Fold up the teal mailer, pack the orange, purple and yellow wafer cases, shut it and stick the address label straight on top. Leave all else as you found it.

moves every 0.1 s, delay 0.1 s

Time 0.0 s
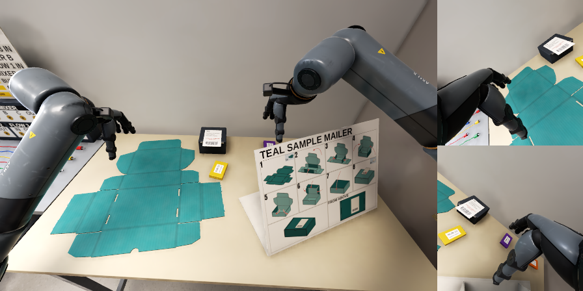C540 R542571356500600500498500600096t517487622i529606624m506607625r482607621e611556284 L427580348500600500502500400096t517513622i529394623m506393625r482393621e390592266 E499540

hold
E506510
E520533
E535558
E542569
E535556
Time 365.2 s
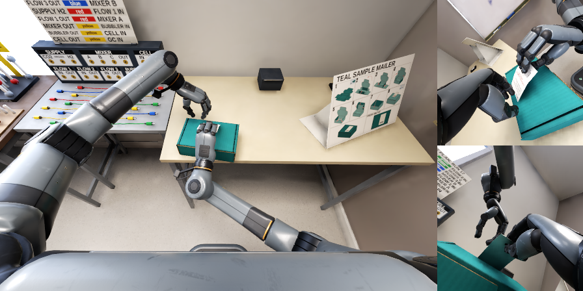C555 R490623353515534593506406533000t517543623i524555624m506556624r487554620e557621252 L482624374503600500400503507017t517467622i525435624m506433624r485431621e418578300 E500555

R499512497 L528515492
R500507498 L518513494m500499500
L506510498
L500509500
L499508500
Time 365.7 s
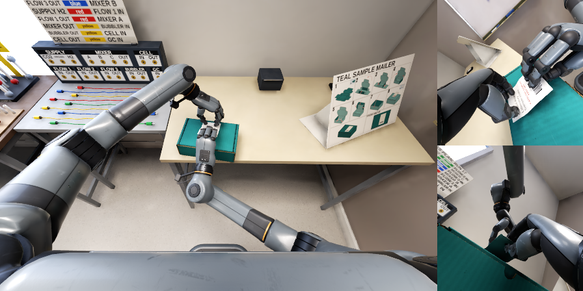C555 R490628352515534593506406533000t517542623i524555624m506556624r487554620e556621252 L491631371503600500400503507026t517475623i525432624m506432624r485431621e421582300 E500555

L499506500
hold
hold
Rt501504499i500497499m500498499
Rt501500500i500499500m500499500 Lt499501501
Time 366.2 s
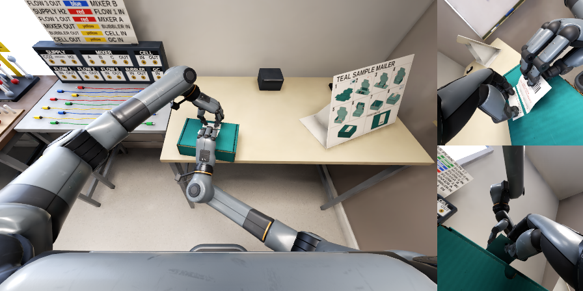C555 R490628353515534593506406534000t517542623i524555624m506555624r487554620e556621253 L491632372503600500400502507026t517474623i525432624m506432624r485431621e422582301 E500555

Rt500499500i500501500m500501500r500501500
Rt500498500i500502500m500502500r500502500
Rt500498500i500503500m500503500r500503500
Rt500498500i500504500m500504500r500504500
Rt500492500i501506500m500505500r499507500
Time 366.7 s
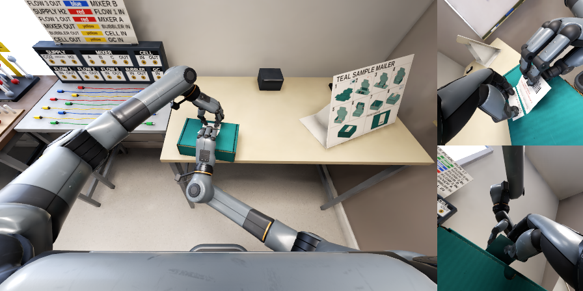C555 R490627353515534593506406533001t517539623i524557624m506557624r487556620e556621253 L491632372502600500400502507026t517474624i525432624m506432624r485431621e422582301 E500555

Rt500490500i500504501m500504501
Rt500489500i500503501m500503501r500504501
Rt500492500r500502501 Lt500502500
R500501502t500493500i500502500m500502500r500502500 L499504500
R501503504t500496500
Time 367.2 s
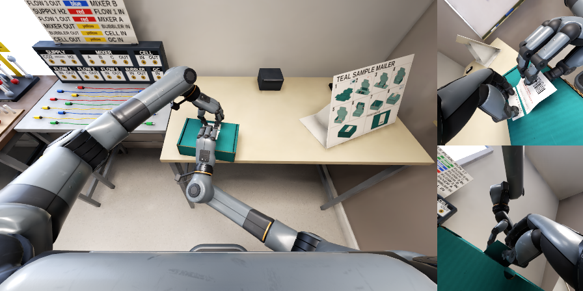C555 R490627353515534593505406533019t517527623i525563625m506563625r486563621e556621253 L491632371503600500400502507026t517474624i525432624m506432624r485431621e422582300 E500555

R501503504r500501500
Rt500500501
Rt500502501
R500500501
Rt500503500
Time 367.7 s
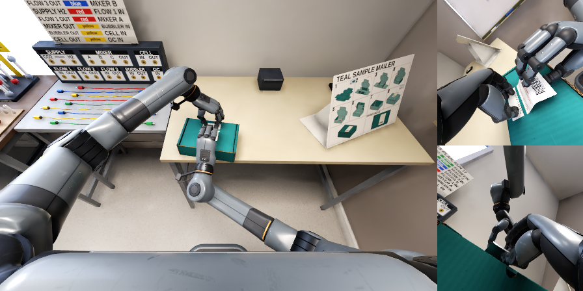C555 R490628354515534593506406533023t517525624i525564625m506564624r486565621e556621253 L491632371503600500400503507027t517475623i525432624m506432624r485431621e422582300 E500555

Rt500503500
hold
R499500499t500502500
R498500493t499502500
R497500486
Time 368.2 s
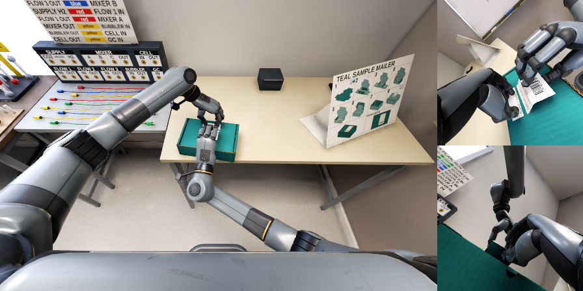C555 R490628353515534593506406533019t517528624i525564625m506564624r486565621e556621253 L491632371503600500400503507027t517475623i525432624m506432624r485431621e422582300 E500555

R497500484 Lt500501501
R497500486t500501499
R499500493499500500500
hold
hold
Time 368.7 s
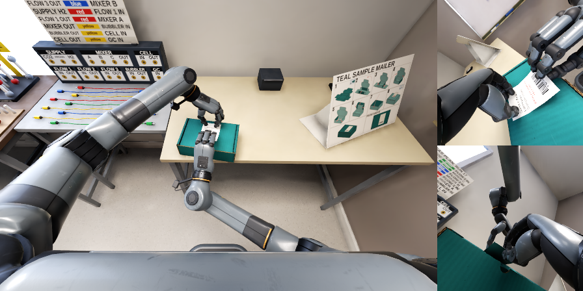C555 R489628347515534593505406534018t516530623i525564625m506564624r486565621e557622249 L491632371503600500400503507026t517474624i525432624m506432624r485431621e422582301 E500555

hold
Lt499502500
R499500498
R498501489
R499500481t500498500i500501500m500501500r500501500 L499504500500500500500e498497501
